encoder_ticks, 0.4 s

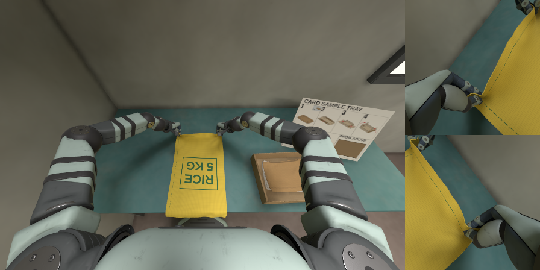R joints 80 27 73 71 34 8 -63, 596 -97 878, -14 14 -98, 94 33 -9, 0, tips 13 39 101, 19 43 106, 3 40 106, -11 38 102. L joints 84 31 67 73 29 4 -62, 600 141 878, -13 -15 -98, -95 31 8, 0, tips 12 -35 104, 18 -41 105, 3 -38 105, -11 -38 102. Torso joints 827. Base. Head 0 55. Camera 128 0 1549, 57 0 -82, 0 -100 0
2962,2354,2884,2861,2437,2137,1334,0,13,39,101,19,43,106,3,40,106,-11,38,102,2998,2405,2805,2875,2380,2091,1346,0,12,-35,104,18,-41,105,3,-38,105,-11,-38,102,827,0,0,2048,2048,2673

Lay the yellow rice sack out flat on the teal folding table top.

2945,2246,2878,2646,2527,2049,1394,0,19,69,79,14,15,88,5,25,96,-11,38,102,2969,2269,2808,2662,2478,2016,1435,0,19,-74,76,14,-14,88,5,-26,97,-11,-38,102,827,0,0,2048,2048,2673
